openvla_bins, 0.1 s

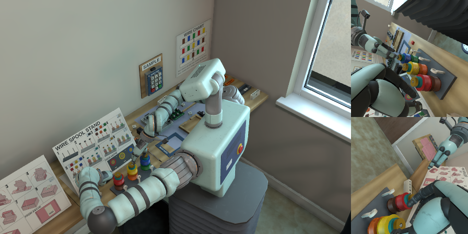R -172 198 1686, -12 65 75, -70 48 -53, 29, tips 12 11 104, 13 68 105, 5 37 63. L -308 287 1569, -27 51 82, -70 48 -53, 1, tips 12 -29 104, 13 -49 105, 5 -36 63. Base. Camera 1441, 0 -74 -67

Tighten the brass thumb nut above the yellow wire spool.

119 128 132 121 132 123 90 128 128 128 128 128 128 128 128 128 128 128 128 128 128 128 5 128 128 128 128 128 128 128 128 128 128 128 128
